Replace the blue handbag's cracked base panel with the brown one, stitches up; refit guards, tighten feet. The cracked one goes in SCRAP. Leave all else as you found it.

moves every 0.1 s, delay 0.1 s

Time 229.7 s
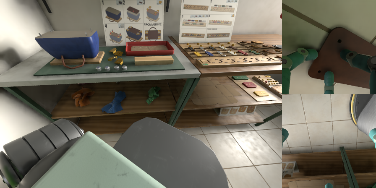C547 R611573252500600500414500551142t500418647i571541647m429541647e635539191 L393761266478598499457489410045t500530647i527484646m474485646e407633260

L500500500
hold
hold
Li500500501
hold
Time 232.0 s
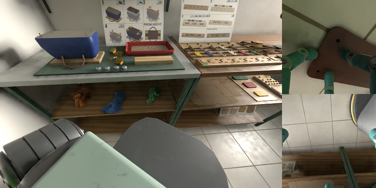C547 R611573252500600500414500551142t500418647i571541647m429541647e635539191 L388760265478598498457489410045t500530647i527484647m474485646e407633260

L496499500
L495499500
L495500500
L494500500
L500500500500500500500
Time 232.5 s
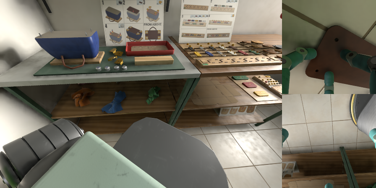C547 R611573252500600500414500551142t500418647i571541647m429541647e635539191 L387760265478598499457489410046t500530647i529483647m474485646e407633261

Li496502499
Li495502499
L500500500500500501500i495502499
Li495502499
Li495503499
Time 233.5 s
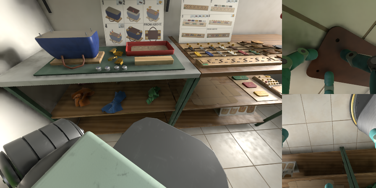C547 R611573252500600500414500551142t500418647i571541647m429541647e635539191 L389760265471596498458485410043t500530647i525485646m474485646e408634259

L508497502499500520500
L507497502499500519500i502499500
L503498501499500515500i504499501
L499498500
L496499500
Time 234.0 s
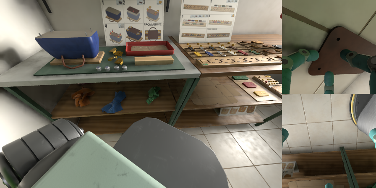C547 R611573252500600500414500551142t500418647i571541647m429541647e635539191 L390759265451587497462475411044t500530647i525485646m474485646e416638257

L494499499
L496500500
hold
Li499500500
Li499499500
hold
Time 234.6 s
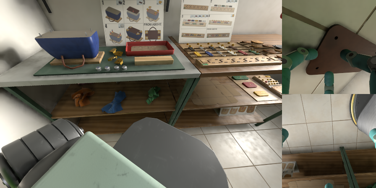C547 R611573252500600500414500551142t500418647i571541647m429541647e635539191 L389759265450586497463475411045t500530647i527485646m474485646e418638258

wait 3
Le505502494
Li498500501
Le508502490
hold
L497500499e507502493
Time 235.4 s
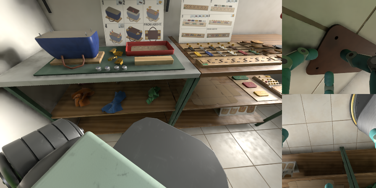C547 R611573252500600500414500551142t500418647i571541647m429541647e635539191 L389759266450586497463475411045t500530647i527485647m474485646e419639256

L496500499e505502496
L496497499500501502500e503500495
L496493499500501504500i498499500e499499493
L497486499500500507500
L498478500500500508500
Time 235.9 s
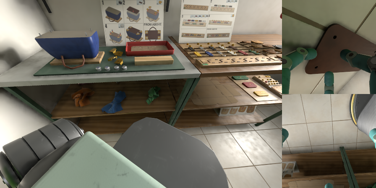C547 R611573252500600500414500551142t500418647i571541647m429541647e635539191 L389758265448586497463474411046t500530647i528483647m474485646e420639253

L498470500499500509500
L496463500499500510500i495502499
L493458500499500511500i494503498
L490455499500500511500
L486454499500500511500i492504498
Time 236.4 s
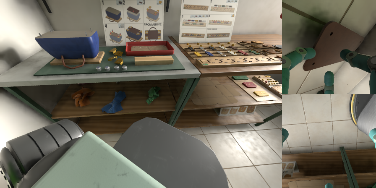C547 R611573252500600500414500551142t500418647i571541647m429541647e635539191 L388746265439579496466469411048t500530647i530482648m474485646e415635243

L483455499500500511500
L480456499499500511500i490504498
L477458499499501511500
L474459498499501512500i489504498e487486484
L472461498499500512500
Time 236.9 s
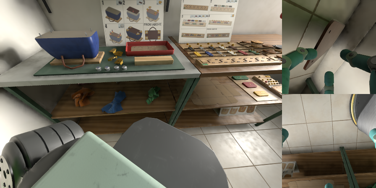C547 R611573252500600500414500551142t500418647i571541647m429541647e635539192 L383728265430571496470465411045t500530647i527486646m474485646e409629232

L471465498499500511500
L472469498499500510500i499499501
L475474498499500508500i502496503
L478479499500500506500i505495503
L484486499500500504500i507494504
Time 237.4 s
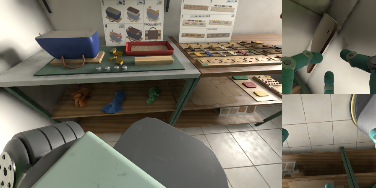C547 R611573252500600500414500551142t500418647i571541647m429541647e635539192 L373715264421562495475461412038t500530647i518489644m474485646e405624227

Li508494504
L495497500i509494504
Li510493504
Li511492504
Li511492503
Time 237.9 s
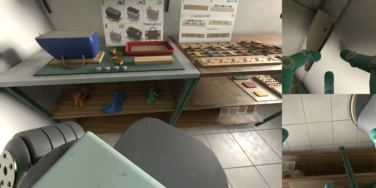C547 R611573252500600500414500551142t500418647i571541647m429541647e635539192 L371712264420560495476460412041t500530647i522488645m474485646e403622226

Li511491503
Li511491503
hold
Li510491504
hold
L495501499500500502500
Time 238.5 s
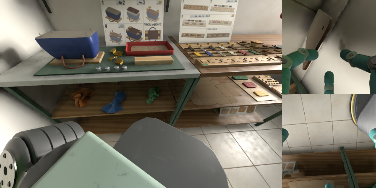C547 R611573252500600500414500551142t500418647i571541647m429541647e635539192 L371711264420560495475460412044t500530647i526486646m474485646e403622226

L492498499500500504500
L487494498499500508500i509491504
L483490498499500511500
L479488498499500514500i510491504
L476487498499500515500
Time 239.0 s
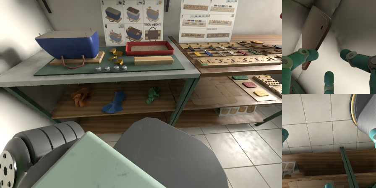C547 R611573252500600500414500551142t500418647i571541647m429541647e635539192 L368709264416554495478458412044t500530647i525485646m474485646e404622226

L475487498499500516500i512490504
L474487498499500516500
L474489498499500516500i513490504
L474491498499500515500i514490504
L475493498499500514500
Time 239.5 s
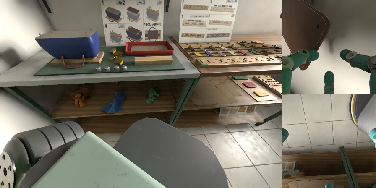C547 R611573252500600500414500551142t500418647i571541647m429541647e635539192 L359702263407535494488453413043t500530647i524485647m474485646e406624227

L477495499499500512500i515490503
L481495500500500510500i499501499
Li492507497
L495498500i490508497
hold
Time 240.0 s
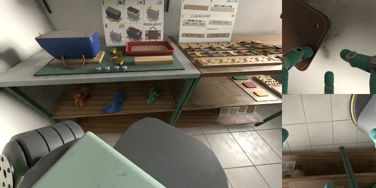C547 R611573252500600500414500551142t500418647i571541647m429541647e635539192 L351700263403522494495452413048t500530647i530482648m474485646e407627231

hold
hold
hold
hold
L500501499
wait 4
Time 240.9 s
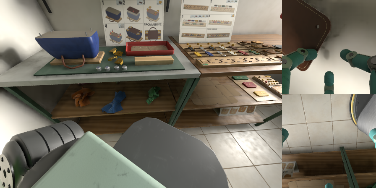C547 R611573252500600500414500551142t500418647i571541647m429541647e635539192 L351700263403522494495452413045t500530647i527484647m474485646e407627231

L499502500500500499500
L498504500500500497500
L497508500500500495500
L497510500500500492500
L497513499501500489500e485491501
L497513500501500485500e480486499
L498513500502500480500
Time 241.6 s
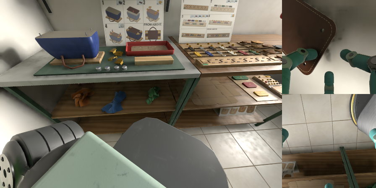C547 R611573252500600500414500551142t500418647i571541647m429541647e635539192 L350704263404528494491452413045t500530647i527484647m474485646e405626232

L500512500502500477500
L502511500502500475500
L504510500502500474500
L505508501502500474500
L505507500502500474500
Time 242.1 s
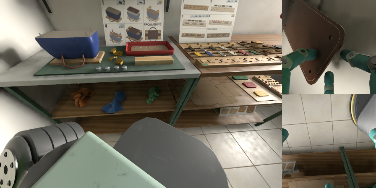C547 R611573252500600500414500551142t500418647i571541647m429541647e635539192 L351709263417555495478459412045t500530647i527484647m474485646e395617230

L505507500502500475500
L505508500501500475500
L506508501501500477500
L507508501501500478500
L506507500502500481500
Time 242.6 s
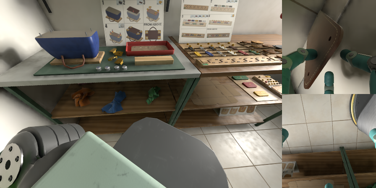C547 R611573252500600500414500551142t500418647i571541647m429541647e635539192 L354714263442581496465471411045t500530647i527484647m474485646e382603233

L505506500502500484500
L503504500
hold
L500501500500500498500
hold
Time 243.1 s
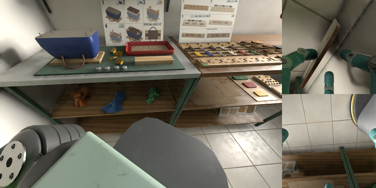C547 R611573252500600500414500551142t500418647i571541647m429541647e635539192 L356716263456590498461479411045t500530647i527484647m474485646e378599236

hold
hold
Lt500495500i495503500m504502500
hold
Lt500495500i495503500m504502500
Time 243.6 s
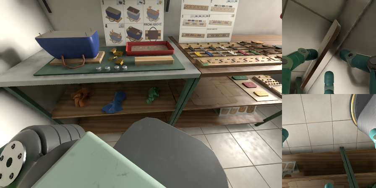C547 R611573252500600500414500551142t500418647i571541647m429541647e635539192 L356716263457590498460479411041t500528647i525485647m475486646e378599236

Lt500495500i495503500m504502500
Lt500495500i495503500m504502500
Lt500495500i495503500m504502500
Lt500495500i495503499m504502500
Lt500495500i495503499m504502500
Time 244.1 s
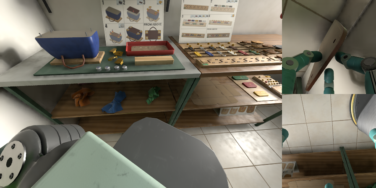C547 R611573252500600500414500551142t500418647i571541647m429541647e635539192 L356716263457590498461479411026t500520647i519489647m481489646e378599236

Lt500495500i495503500m504502500
Lt500495500i496503500m504502500
Lt500495500i495503500m504502500
Lt500495500i495503500m504503500
Lt500495500i495503500m504503500
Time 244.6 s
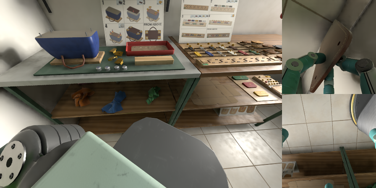C547 R611573252500600500414500551142t500418647i571541647m429541647e635539192 L356716263457590498461479411012t500512647i512493647m487492647e378599236

Lt500495500i499500499m504503500
Lt500500499i500500499m504502500
Lt500501499m505502500
Lm505502500
L500499500m505503499
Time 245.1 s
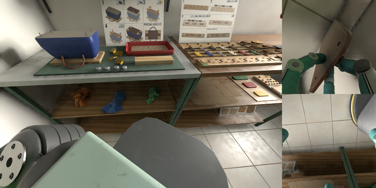C547 R611573252500600500414500551142t500418647i571541647m429541647e635539192 L356716263457590498461479411007t500511646i512493647m492496647e378599236

Lt500493497i490506495m508505495
Lt500486493i481510489m516509488
Lt500482489i475514482m522512481
hold
Lm521511483
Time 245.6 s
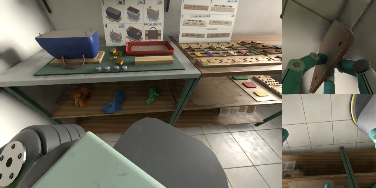C547 R611573252500600500414500551142t500418647i571541647m429541647e635539192 L356716263457590498461479411000t500507645i511495646m495498645e378599236

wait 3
L503492499
L506485500500500499500
L511478501500500495500
L517474503501500489500e490474490
L524473504501500484500e506483465
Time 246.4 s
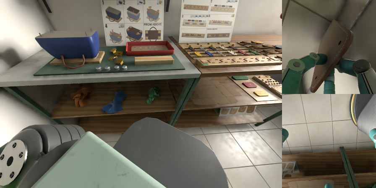C547 R611573252500600500414500551142t500418647i571541647m429541647e635539192 L358713263458591498460479411000t500507645i511495646m495498645e376596235

L530474506501500480500e520495450
L534475509502500478500e527503449
L535476511503500478500e524504461
L534478510503501479500e517502474
L531482509502501482500t500485491e512502483
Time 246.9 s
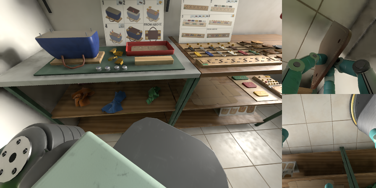C547 R611573252500600500414500551142t500418647i571541647m429541647e635539192 L370704266482598499457491410000t500507645i511495646m495498645e381593221

L522487506501501487500e507501490
hold
hold
hold
hold
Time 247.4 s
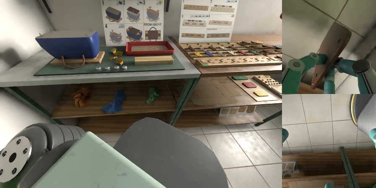C547 R611573252500600500414500551142t500418647i571541647m429541647e635539192 L379699268499600500455500411000t500507645i511495646m495498645e384593216

L505499505500499500500e506509499
L511499511500498500500e512517497
L518499519e521528497
L524499524500497500500e527536499
L529498530500497500500e529540504
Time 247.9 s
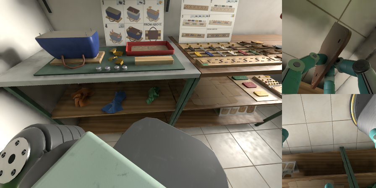C547 R611573252500600500414500551142t500418647i571541647m429541647e635539192 L381699271499600500457500410000t500507645i511495646m495498645e387597215

L534498535500496500500e523538512
L538498539500496500500e516534520
L540498541500496500500e510530526
L541498542500496500500e509529530
L541498543500496500500e509529532
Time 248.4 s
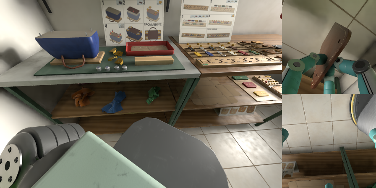C547 R611573252500600500414500551142t500418647i571541647m429541647e635539192 L394699284499600500461500408000t500507645i511495646m495498645e396612220

L541497543500495500500e511529535
L541497543500495500500e507525539
L540497542500495500500e507524540
L539498541500496500500
L536498538500496499500
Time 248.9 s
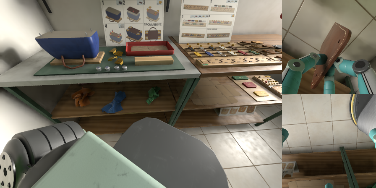C547 R611573252500600500414500551142t500418647i571541647m429541647e635540191 L411698301499600500467499406000t500507645i511495646m495498645e399623234

L533498533500497499500
L527498528501497499500
L522498522
L514498514500498500500
L507498507500499500500
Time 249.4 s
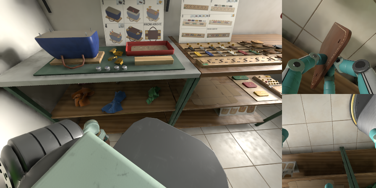C547 R611573252500600500414500551142t500418647i571541647m429541647e635539191 L424698313499600500471500404000t500507645i511495646m495498645e404630247

hold
hold
hold
hold
B500499501
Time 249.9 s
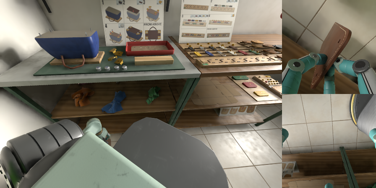C547 R611573252500600500414500551142t500418647i571541647m429541647e635539191 L425697315499600500472500404000t500507645i511495646m495498645e405631249

B500493509
B501481525
B503467544
B505455559
B505448568
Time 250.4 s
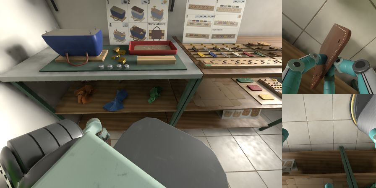C547 R611573252501600500414501551142t500418647i571541647m429541647e636539191 L426698315500600500472500404000t500507645i511495646m495498645e406631248

B505447571
B505450567
B505457558
B503467543
B502481525
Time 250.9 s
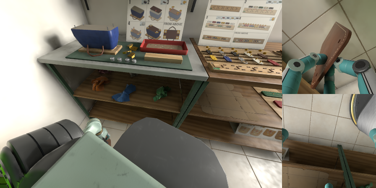C547 R611573252500600500414500551142t500418647i571541647m429541647e634539192 L425697316499600500472500404000t500507645i511495646m495498645e405631249

hold
hold
hold
hold
hold
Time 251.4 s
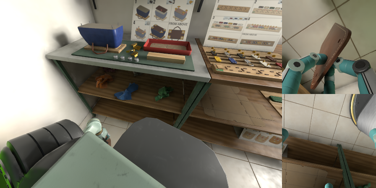C547 R611573252500600500414500551142t500418647i571541647m429541647e635539191 L425698315500600500472500404000t500507645i511495646m495498645e405631248

hold
hold
hold
Le491495504
Le475485511
Le461475520
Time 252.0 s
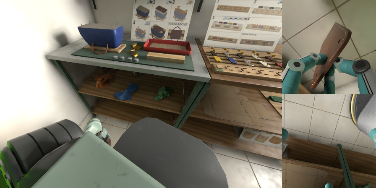C547 R611573252500600500414500551142t500418647i571541647m429541647e635539191 L425697315499600500472500404000t500507645i511495646m495498645e405631249

Le454468528
Le454465533
Le457463537
Le462462540
Le467462543
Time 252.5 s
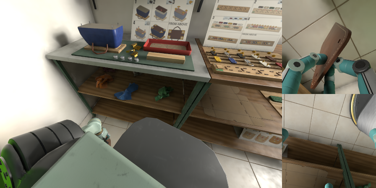C547 R611573252500600500414500551142t500418647i571541647m429541647e635539191 L425697315499600500472500404000t500507645i511495646m495498645e389619259

Le472462545
Le477463546
Le483465547
L500498500e488467547
Le492469545
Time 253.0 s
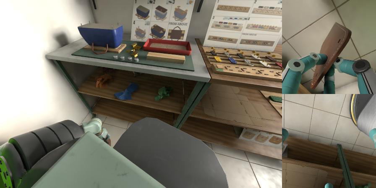C547 R611573252500600500414500551142t500418647i571541647m429541647e635539191 L425698315499600500472500404000t500507645i511495646m495498645e378605276

Le496472543
Le499474541
Le501476538
Le503479535
Le505481532
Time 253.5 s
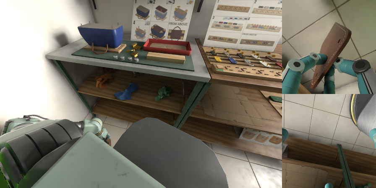C547 R611573252500600500414500551142t500418647i571541647m429541647e635539191 L426698315499600500472500404000t500507645i511495646m495498645e376594293

Le506484529
Le507485527
Le507487524
Le508489522
Le507490519
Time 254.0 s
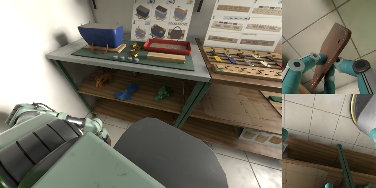C547 R611573252500600500414500551142t500418647i571541647m429541647e635539191 L426697315499600500472500404000t500507645i511495646m495498645e379588304

Le507491518
Le507491517
hold
hold
L499499499
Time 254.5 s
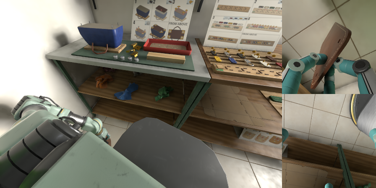C547 R611573252500600500414500551142t500418647i571541647m429541647e635539191 L426697315499600500472500404000t500507645i511495646m495498645e382584311

hold
hold
hold
hold
R500498499 L500497500
R500496499e500497501 L500495500e501496502
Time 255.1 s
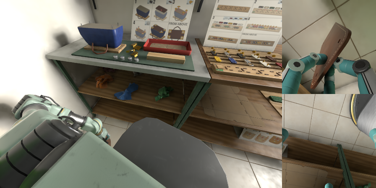C547 R611573252500600500414500551142t500418647i571541647m429541647e635539191 L425698315499600500472500404000t500507645i511495646m495498645e382584311

R500492499e500493501 L500491500e501492502
R500487499e500488501 L500487500e501488502
R500482499e500483501 L500482500e501483501
R500477499e500478501 L500477499e500479500
R500472500e500474501 L500472499e500474500
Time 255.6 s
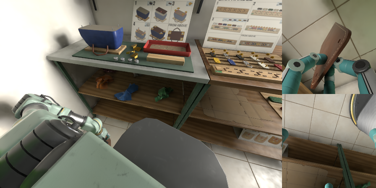C547 R611573252500600500414500551142t500418647i571541647m429541647e635539191 L425697315499600500472500404000t500507645i511495646m495498645e382583312

R500468500e500471502 L500468499e499470500
R499465499e500469502 L500465500e499468500
R499466499e500469501 L500465500e499468500
R499468499e500470501 L500468500e500470500
R500471499e500471500 L500470499e500471500
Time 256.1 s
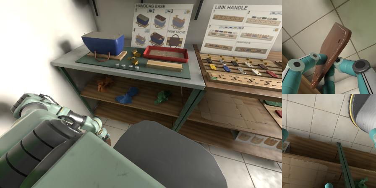C547 R611571252500600500414500551142t500418647i571541647m429541647e635539191 L425696315499600500472500404000t500507645i511495646m495498645e381582312

R500471499e500471501 L500471500e501472501
R500471499e500471500 L500470500e500471501
R500471499e500472501 L500471500e500472500
R500470499e500472501 L500470499e500471500
R500471499e500472501 L500470499e500472500
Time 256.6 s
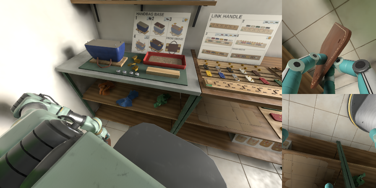C547 R611571252500600500414500551142t500418647i571541647m429541647e635537191 L425696315499600500472500404000t500507645i511495646m495498645e381581312

R500471499e500472501 L500471499e500472500
R500472499e500472501 L500471499e501473500
R500470499e500471501 L500470499e500471500
R499471499e500471501 L500470500e501472500
R499469499e500470501 L500469500e500471500
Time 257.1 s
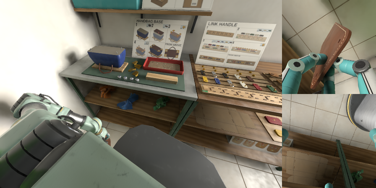C547 R611571252500600500414500551142t500418647i571541647m429541647e635538191 L425696315499600500472500404000t500507645i511495646m495498645e381582312

R499470499e500471501 L500470500e500471500
R500470499e500471501 L500470499e500472500
R500472499e500473501 L500471499e501473501
R500473499e500474501 L500472499e501473501
R500471499e500473501 L500471500e500472501
